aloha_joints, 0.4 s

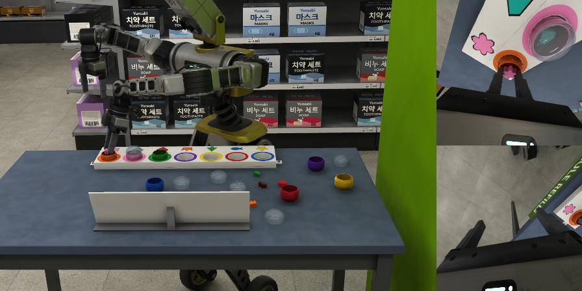R joints 143 77 -126 122 -73 98 -135, 331 -330 173, 0 0 -100, 4 100 0, 110. L joints 98 6 -103 88 80 -69 67, 478 -66 59, 32 -11 -94, 33 94 0, 25. Torso joints 371. Base. Camera 1517 1392 779, -68 -63 -38, -67 74 -2
[1.712, 0.099, -1.801, 1.539, 1.392, -1.209, 1.162, 0.23, 2.503, 1.347, -2.198, 2.133, -1.266, 1.715, -2.352, 1.00, 0.371, 0.000, 0.000, 0.000]

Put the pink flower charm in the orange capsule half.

[1.707, 0.101, -1.802, 1.539, 1.389, -1.205, 1.153, 0.34, 2.503, 1.347, -2.198, 2.133, -1.266, 1.715, -2.352, 1.00, 0.371, 0.000, 0.000, 0.000]
